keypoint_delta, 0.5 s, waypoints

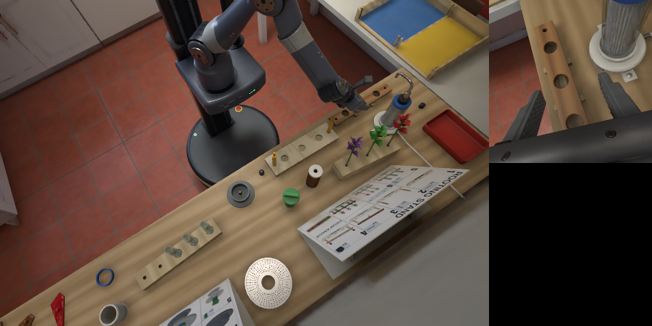R 331 899 626, 62 73 30, 45 0 -89, 66. Base. Camera 1815, -9 91 40, 100 10 0

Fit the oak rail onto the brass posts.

R535556536475511504490510513 B500500500
